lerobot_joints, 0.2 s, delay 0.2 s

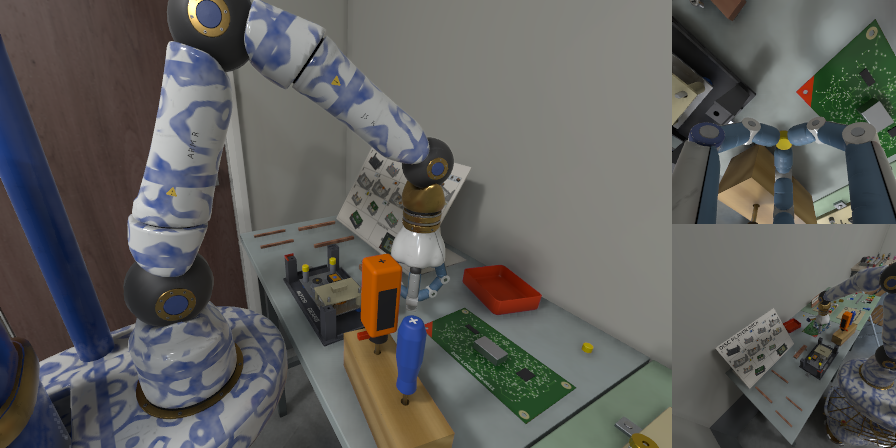R joints 6 12 -20 116 5 52 56, 412 -152 76, 1 0 -100, 10 -100 0, 10, tips 0 -13 132, 12 6 132, -11 6 132. Torso joints 466. Base. Camera 15 -443 437, 56 73 -40, 79 -61 0
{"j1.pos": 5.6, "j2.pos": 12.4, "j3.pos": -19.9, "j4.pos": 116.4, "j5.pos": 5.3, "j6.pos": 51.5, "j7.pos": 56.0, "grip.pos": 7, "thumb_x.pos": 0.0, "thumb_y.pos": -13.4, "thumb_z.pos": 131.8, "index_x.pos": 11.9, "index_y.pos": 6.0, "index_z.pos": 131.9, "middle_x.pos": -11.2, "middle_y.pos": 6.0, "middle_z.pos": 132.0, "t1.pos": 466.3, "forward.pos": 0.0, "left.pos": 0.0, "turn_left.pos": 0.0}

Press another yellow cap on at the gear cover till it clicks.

{"j1.pos": -4.4, "j2.pos": 3.4, "j3.pos": -16.2, "j4.pos": 124.3, "j5.pos": 1.2, "j6.pos": 52.3, "j7.pos": 79.2, "grip.pos": 0, "thumb_x.pos": 0.0, "thumb_y.pos": -8.8, "thumb_z.pos": 129.1, "index_x.pos": 6.4, "index_y.pos": 2.6, "index_z.pos": 128.5, "middle_x.pos": -5.1, "middle_y.pos": 2.3, "middle_z.pos": 127.9, "t1.pos": 466.3, "forward.pos": 0.0, "left.pos": -0.2, "turn_left.pos": 0.0}
